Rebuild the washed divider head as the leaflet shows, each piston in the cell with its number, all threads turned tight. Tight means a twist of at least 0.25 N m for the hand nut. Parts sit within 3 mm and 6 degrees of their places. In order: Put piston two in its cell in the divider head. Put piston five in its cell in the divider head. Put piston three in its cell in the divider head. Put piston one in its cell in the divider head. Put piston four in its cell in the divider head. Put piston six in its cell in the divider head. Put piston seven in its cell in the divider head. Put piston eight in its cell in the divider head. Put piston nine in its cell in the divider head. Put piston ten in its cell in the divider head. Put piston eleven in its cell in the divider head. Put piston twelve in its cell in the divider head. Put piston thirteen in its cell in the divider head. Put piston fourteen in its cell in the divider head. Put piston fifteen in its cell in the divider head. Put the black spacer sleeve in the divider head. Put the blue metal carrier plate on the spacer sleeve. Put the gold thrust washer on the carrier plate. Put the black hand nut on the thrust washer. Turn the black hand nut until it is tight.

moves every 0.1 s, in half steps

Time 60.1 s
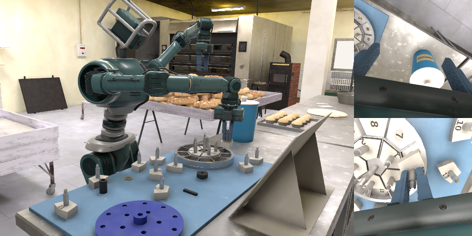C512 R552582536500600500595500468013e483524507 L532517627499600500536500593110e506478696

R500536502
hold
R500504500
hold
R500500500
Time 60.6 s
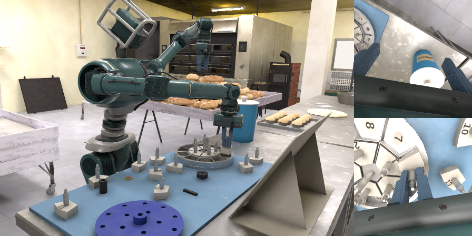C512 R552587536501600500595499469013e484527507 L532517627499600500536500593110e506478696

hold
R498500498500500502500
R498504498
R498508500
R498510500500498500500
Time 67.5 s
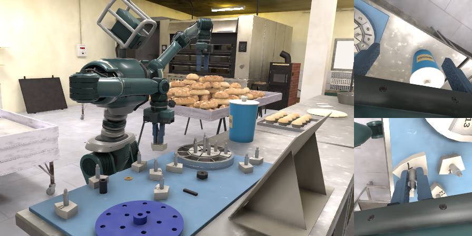C512 R484581527500600500592500460013e431524474 L532517627499600500536500593110e506478696

R543424515500536502500e547458513
R555434520500536502500e559460518
R568452525500538500500
R578472529500538498500
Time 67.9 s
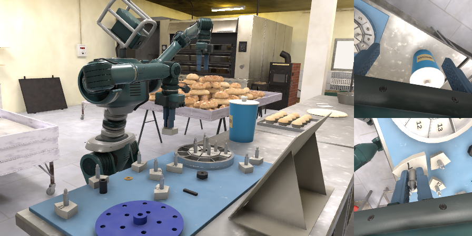C512 R495567531499600500578500437013e443516478 L532517627499600500536500593110e506478696

R584488532500536498500
R586496532500536500500
R586500530500536500500
R588502530500538498500
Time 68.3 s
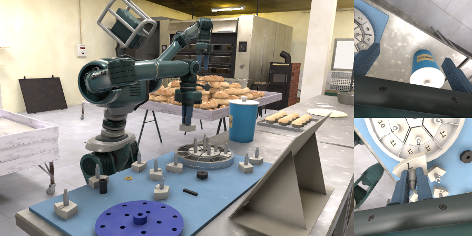C512 R511565536499600500561501421013e459514486 L532517627499600500536500593110e506478696

R586502532500538498500
R586502532500538500500
R586500532500536500500
R586502530500536498500
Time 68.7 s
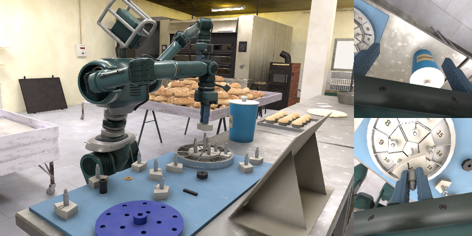C512 R531565543499600500535501406013e473513497 L532517627499600500536500593110e506478696

R586510530500538498500e556496566
R582524530500538498500e553504568
R570544525498534498500e546522559
R555566518498528500500
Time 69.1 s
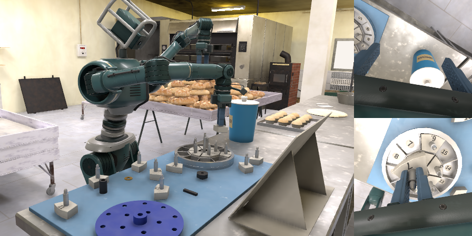C512 R548570549500600500509500400013e485515511 L532517627499600500536500593110e506478696

R532582508500516500500
R510582503500506498500
R500562500
R498536498
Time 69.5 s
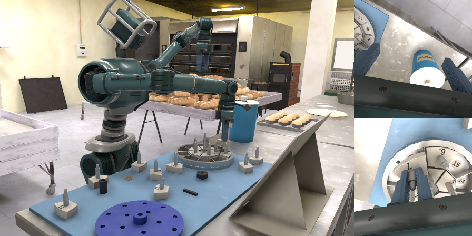C512 R552584550500600500501500400013e488523514 L532517627499600500536500593110e506478696

R500516500
hold
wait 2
R500500498
R500502498
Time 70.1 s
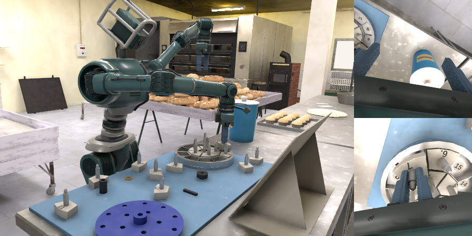C512 R552587550500600500501500400013e488524514 L532517627499600500536500593110e506478696

R500506498
R500508498
R500510498
R500510500
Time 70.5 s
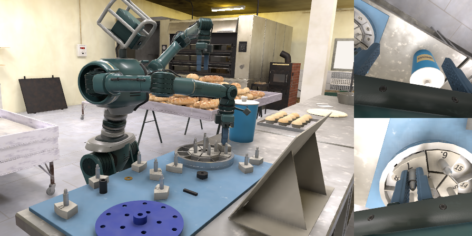C512 R552589550500600500501500400013e488525514 L532517627499600500536500593110e506478696

R498512500
R500512500
R500512500
R500512500500502500500
